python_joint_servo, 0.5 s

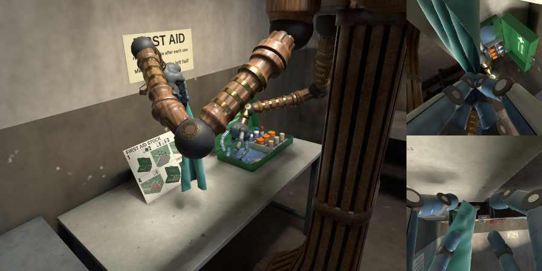R joints 80 39 -121 103 83 -57 -114, 453 -15 1000, -9 79 -61, -70 39 60, 69, tips 0 -45 179, 44 0 179, 0 44 179, -44 0 179. L joints -101 -55 109 123 101 -98 -125, 516 267 1370, -2 -64 -77, 98 14 -14, 0, tips 0 9 181, 10 0 184, 0 -10 184, -9 0 183. Torso joints 650. Base. Camera -231 1122 1678, 56 -73 -40, -81 -59 -5
right.servo_j([1.395, 0.675, -2.107, 1.796, 1.445, -0.996, -1.986])
right.gripper.move(0.069)
right.move_thumb(0.000, -0.045, 0.179)
right.move_index(0.044, 0.000, 0.179)
right.move_middle(0.000, 0.044, 0.179)
right.move_ring(-0.044, 0.000, 0.179)
left.servo_j([-1.767, -0.959, 1.900, 2.146, 1.757, -1.712, -2.188])
left.gripper.move(0.000)
left.move_thumb(0.000, 0.009, 0.181)
left.move_index(0.010, 0.000, 0.184)
left.move_middle(0.000, -0.010, 0.184)
left.move_ring(-0.009, 0.000, 0.183)
torso.move(0.650)
base.move(0.000, 0.000, 0.000)

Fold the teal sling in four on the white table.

right.servo_j([1.375, 0.555, -2.045, 1.630, 1.641, -1.033, -2.272])
right.gripper.move(0.070)
right.move_index(0.045, 0.000, 0.179)
left.servo_j([-1.813, -0.993, 1.925, 2.119, 1.800, -1.739, -2.286])
left.move_thumb(0.000, -0.020, 0.161)
left.move_index(-0.036, 0.000, 0.152)
left.move_middle(0.000, 0.035, 0.153)
left.move_ring(0.036, 0.000, 0.152)
